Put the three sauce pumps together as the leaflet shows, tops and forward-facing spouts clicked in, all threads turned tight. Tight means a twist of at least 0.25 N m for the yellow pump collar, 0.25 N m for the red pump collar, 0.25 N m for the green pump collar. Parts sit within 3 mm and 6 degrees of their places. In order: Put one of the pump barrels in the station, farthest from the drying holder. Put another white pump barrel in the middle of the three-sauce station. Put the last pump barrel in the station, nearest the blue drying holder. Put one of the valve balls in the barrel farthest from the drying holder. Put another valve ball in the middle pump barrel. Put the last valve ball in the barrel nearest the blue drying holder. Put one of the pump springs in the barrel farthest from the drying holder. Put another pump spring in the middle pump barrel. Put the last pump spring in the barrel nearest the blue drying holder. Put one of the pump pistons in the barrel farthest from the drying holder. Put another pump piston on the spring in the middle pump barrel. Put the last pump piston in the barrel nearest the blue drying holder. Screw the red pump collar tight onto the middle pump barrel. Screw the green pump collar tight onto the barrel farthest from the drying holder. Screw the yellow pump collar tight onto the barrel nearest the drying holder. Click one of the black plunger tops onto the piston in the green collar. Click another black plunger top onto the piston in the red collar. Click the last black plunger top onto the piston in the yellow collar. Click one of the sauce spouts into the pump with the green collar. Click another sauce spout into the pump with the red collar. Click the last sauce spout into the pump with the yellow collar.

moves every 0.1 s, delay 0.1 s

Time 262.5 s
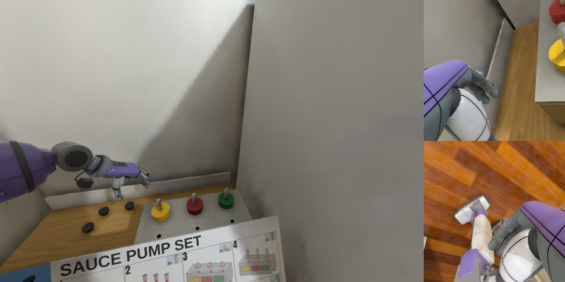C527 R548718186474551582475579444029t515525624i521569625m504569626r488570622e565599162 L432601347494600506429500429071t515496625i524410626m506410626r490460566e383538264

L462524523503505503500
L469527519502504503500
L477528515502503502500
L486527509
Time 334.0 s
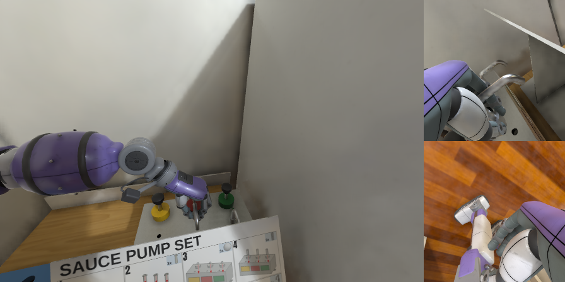C527 R548718186474551582475579444029t515525624i521569625m504569626r488570622e565599162 L493593315503600500401503490008t515465624i524444625m507441626r490457556e399539287

L500516501500498500500e501503501
L500511501e501502501
L500507500e501502501
L500503500
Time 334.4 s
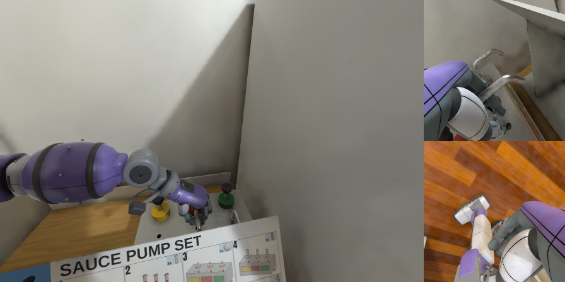C527 R548718186474551582475579444029t515525624i521569625m504569626r488570622e565599162 L493600315503600501401503486008t515465624i524444625m507441626r490457556e399541287

L500501500
hold
L500500500
hold
L500502500
L500504500
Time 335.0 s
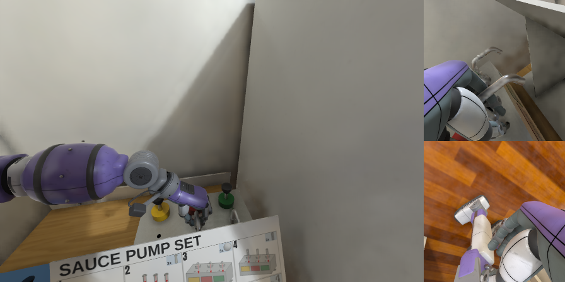C527 R548717186474551582475579444029t515525624i521569625m504569626r488570622e566599161 L493601315503600501401503486008t515465624i524444625m507441626r490457556e399541287

L500504500
L500504500
L500505500
L500505500
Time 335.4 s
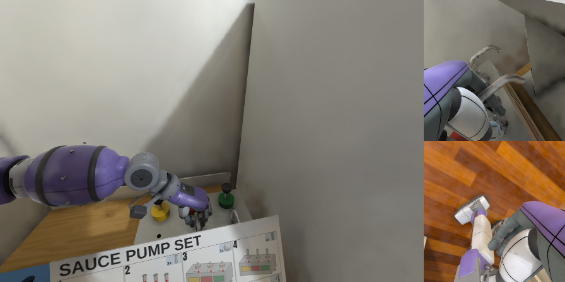C527 R548717186474551582475579444029t515525624i521569625m504569626r488570622e566599161 L493602315503600501401503486008t515465624i524444625m507441626r490457556e400542287

L500504500
L500504500
hold
hold
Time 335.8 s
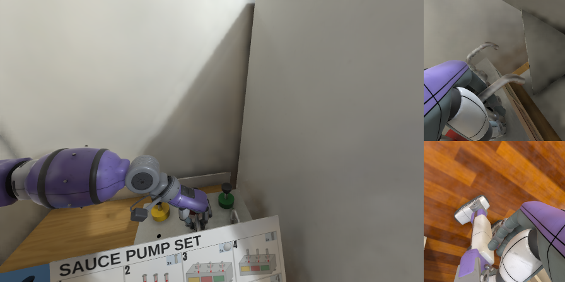C527 R548717186474551582475579444029t515525624i521569625m504569626r488570622e566599161 L493604315503600501401503486008t515465624i524444625m507441626r490457556e400542287

Lt503474489m498517491
hold
hold
L500501501
L500503500
